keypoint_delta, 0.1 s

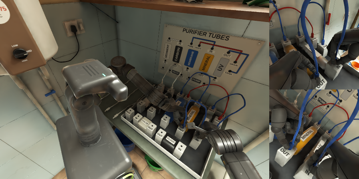R 319 563 306, -4 99 12, 50 -8 86, 0, tips 16 40 123, 24 48 124, 4 60 126, -11 43 56, -22 42 51. L 257 566 369, 27 79 -55, -90 0 -44, 2, tips 16 -35 123, 16 -58 125, 7 -46 63, -10 -43 55, -22 -42 50. Base. Camera 1569, 0 65 76, 100 0 0

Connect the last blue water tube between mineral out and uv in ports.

R499513501499500498499501498t503525488i497491496m501483492r500500500l501499501 L500513500501500503493501499t502475489i505524489m500500499r500500500l500500500 B500500500
